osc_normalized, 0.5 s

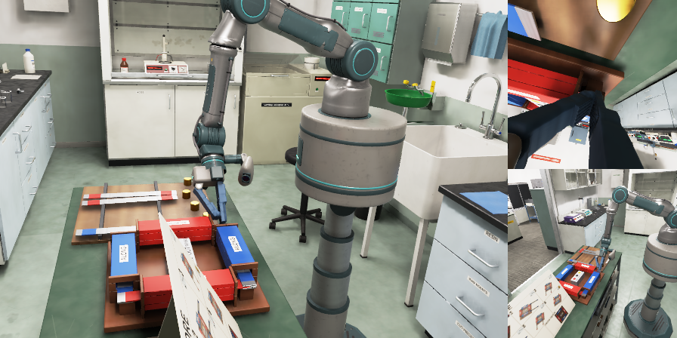R 358 424 948, -28 65 -71, -92 -38 1, 0. Base. Camera 172 1477 1492, 9 -93 -35, -99 -12 6

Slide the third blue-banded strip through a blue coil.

[0.026, -0.063, 0.078, 0.028, -0.001, 0.001, 0.99, 0.000, 0.000, 0.000]
